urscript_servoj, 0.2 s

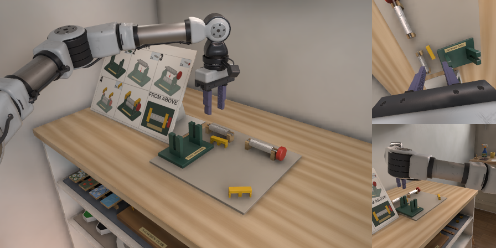R joints -28 100 89 78 80 93 54, 822 -124 134, -1 0 -100, -97 25 1, 42. Torso joints 631. Base. Camera 113 -529 520, 72 51 -47, 57 -82 -3
servoj([-0.4809, 1.7452, 1.5604, 1.3622, 1.3923, 1.6227, 0.9348])
rq_move(157)
set_torso([0.631])
set_base([0.000, 0.000, 0.0000])

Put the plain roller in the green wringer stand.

servoj([-0.4274, 1.6973, 1.6079, 1.2109, 1.4353, 1.5804, 0.9436])
